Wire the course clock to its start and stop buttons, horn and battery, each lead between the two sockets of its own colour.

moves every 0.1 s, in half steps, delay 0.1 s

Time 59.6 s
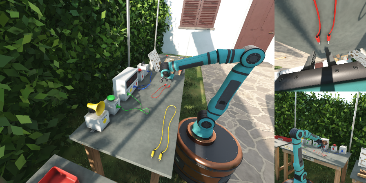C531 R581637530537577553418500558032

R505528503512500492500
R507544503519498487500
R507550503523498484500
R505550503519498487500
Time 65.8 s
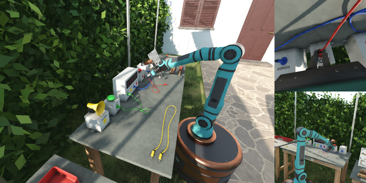C531 R523642566428563527465500406014

R473498510
R468498512
R468498512
R476498509
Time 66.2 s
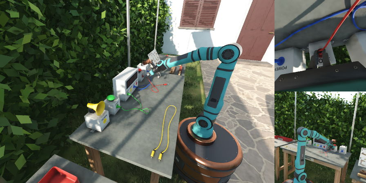C531 R521642567428564527465500406014

hold
hold
hold
R488498503
R496498500
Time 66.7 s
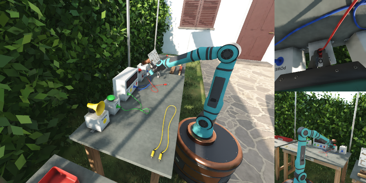C531 R520642567429565527465500406014

R501498498
R503498497
R504498495
hold
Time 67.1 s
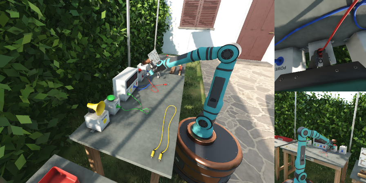C531 R520642567428563527465500407014

hold
R501496498
R499496497500498500518
hold
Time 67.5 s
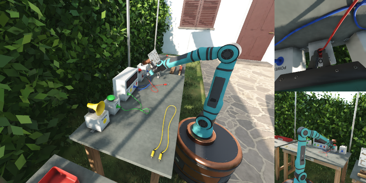C531 R520642567428563528465500407016

hold
R500498500
R503496499
R513480495
R527460488
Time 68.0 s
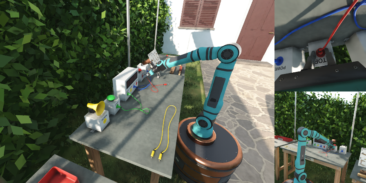C531 R521641567427563527465500406032

R549440479
R568432472500502500500
R576444469499512497500
R574460468496524494500
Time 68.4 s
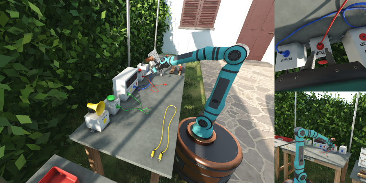C531 R531631563428563528463500407032

R564478472495534491500
R556486475495538491500
R549492479495540491500
R547492480495542491500
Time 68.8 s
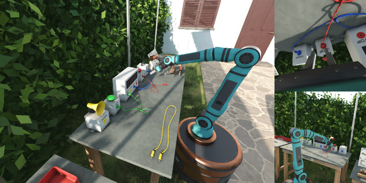C531 R541628559439568540444499417032

R546494482495544491500
R546492482494546493500
R545494483496546494500
R545494483495546496500
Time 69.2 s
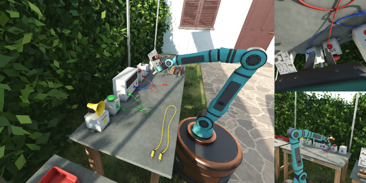C531 R549627555454572552424500435032

R542494484495546496500
R542494484494548495500
R541494484493548497500
R541494484495546497500
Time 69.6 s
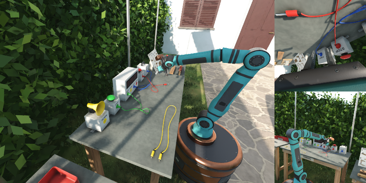C531 R556627553472575560409500458032

R541494484495546497500
R539494483495546497500
R539494483495546497500
R539496483496546498500
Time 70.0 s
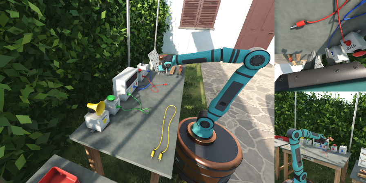C531 R563626550490577563401500485032

R539496483496546498500
R538496485496546500500
R539496483496546500500
R539496483496546500500
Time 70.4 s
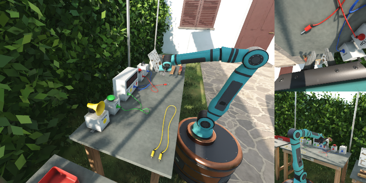C531 R569626547507579561401499513032

R541496484498546499500
R540496485498546499500
R541498484498546499500
R541498484498546499500
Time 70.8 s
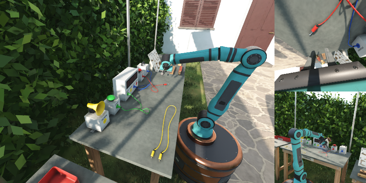C531 R576625544524579556408499540032

R542500484498546499500
R542500484501546498500
R539506487501546498500
R534514489501546498500
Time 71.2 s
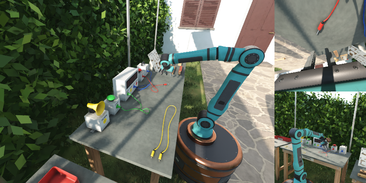C531 R583626542539579547423499564032

R513522495501546498500
R488524497499546497500
R467524500499546497500
R455522501502546496500
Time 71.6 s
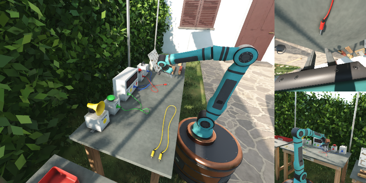C531 R583630541551579535444500583032

R451520501502544496500
R452518500502542496500
R460518501502536496500
R475520502502526496500
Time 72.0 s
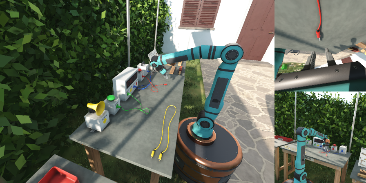C531 R574634541560577521467500594032

R490520502499516497500
R504514502
R509508500
R509504500
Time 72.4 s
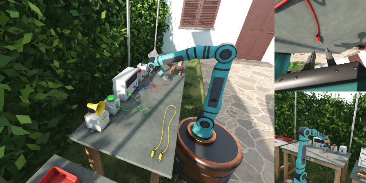C531 R573637542562576517474500596032

hold
hold
hold
R503512499503498493500
R503528497506496483500
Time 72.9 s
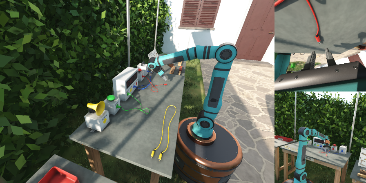C531 R574637542562576517473500596032

R503542497508494473500
R503546497510494469500
R505546498510496474500
R503548497507496481500
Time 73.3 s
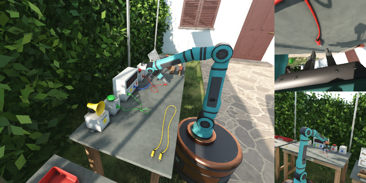C531 R574645542573565523470500596032

R503540499
R503532499
R503516499501500498500
hold
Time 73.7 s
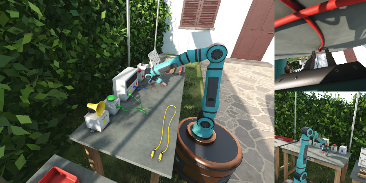C531 R574652542576560525469500595032

R501500498
hold
hold
R500498500500500500468
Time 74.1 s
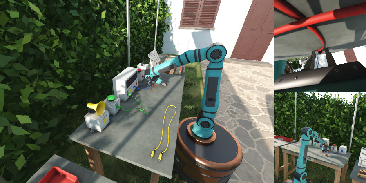C531 R574652542577559525469500595032

hold
hold
hold
R501494498499496502500
R499484497499490506500
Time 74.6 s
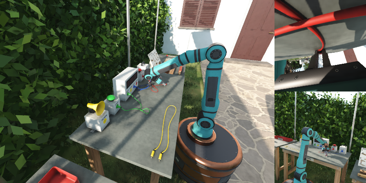C531 R574652542577559525469500595013

R495472496498484508500
R493462497498476510500
R489456495495468511500
R487450494495462511500
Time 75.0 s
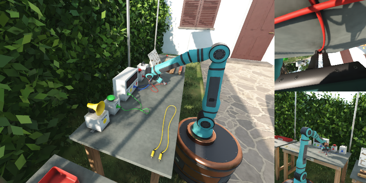C531 R573648541571563532459500591013

R485448493495458511500
R482448492493456510500
R478454490493454510500
R474458486494454508500
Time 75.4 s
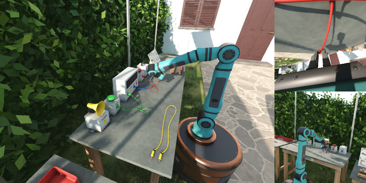C531 R570639540557569545437500578013

R471464482494452508500
R469470481493454506500
R467476480493454506500
R465484480494454504500
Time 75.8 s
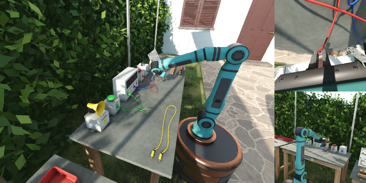C531 R565633537540573556418500557013

R464488479496452505500
R463494476497452503500
R464496477497452503500
R463498476497452503500
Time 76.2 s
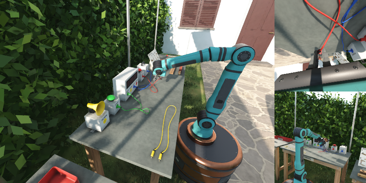C531 R558632534521575563405500532013

R464500477497454501500
R464500477497454501500
R464502477499452502500
R464500479501452503500
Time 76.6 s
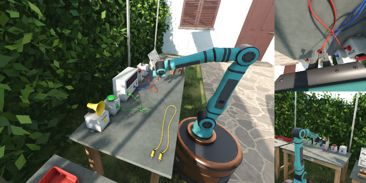C531 R551632530503576565400501504013

R464500477501452503500
R464500477502454501500
R464502477504454502500
R464500479505452503500
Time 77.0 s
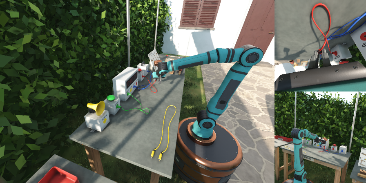C531 R545633526484575564403501475013

R462500478505452504500
R462502478505452504500
R460504477506454505500
R460504477506454505500
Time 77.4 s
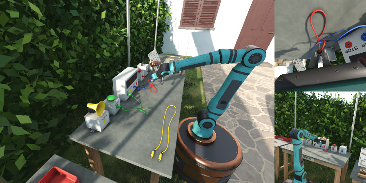C531 R538633522465573559414501448013

R459504479506454507500
R457506483507454510500
R456508486507454510500
R453512487507454510500
